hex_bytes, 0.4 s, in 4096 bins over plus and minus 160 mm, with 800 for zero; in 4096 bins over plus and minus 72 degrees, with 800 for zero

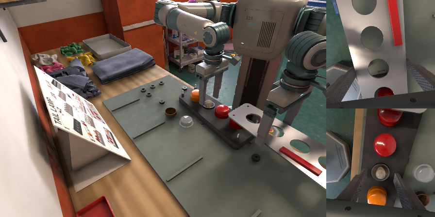R 161 468 642, 0 100 0, -82 0 -57, 68. L 313 440 410, 0 100 0, -85 0 -53, 122. Base. Camera 546, -4 62 78, 100 7 0

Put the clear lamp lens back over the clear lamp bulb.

81EA407498008008007878008008008008008001F4800800800
